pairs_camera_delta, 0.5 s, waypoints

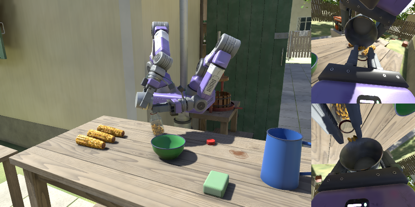R -62 3 1057, -44 90 -1, 21 9 -97, 81. L -6 24 1091, -98 12 -16, -19 -26 95, 29. Camera 1252, -4 -96 -27

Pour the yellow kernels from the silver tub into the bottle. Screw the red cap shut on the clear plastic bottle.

R: position x=+0 y=-3 z=+10 rotation rx=+27.5 ry=+2.8 rz=+6.7 grip=-9 | L: position x=+0 y=+0 z=+0 rotation rx=-0.2 ry=-0.2 rz=+0.5 grip=-5
